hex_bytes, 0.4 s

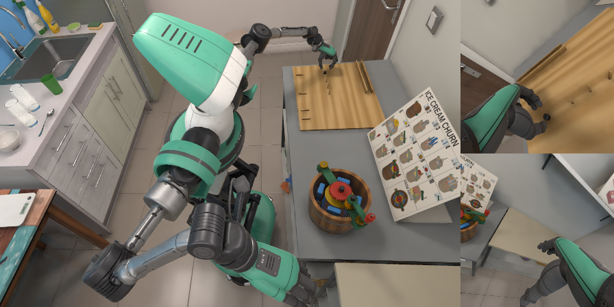R 22 573 126, 0 100 0, 94 0 -33, 96, tips 15 -12 123, 21 106 124, 4 106 125, -13 107 122, -28 104 102. L 405 947 1250, 1 100 0, -100 1 8, 30, tips 14 -24 125, 24 -69 126, 6 -69 125, -10 -40 66, -21 -39 60. Base. Camera 1004, -10 80 60, 99 13 0

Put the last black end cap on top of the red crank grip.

8008008008008008000008008008008008008008008008008008008008008008008057FE813800800800B05800800800800800800800800800800800800800800800800800800
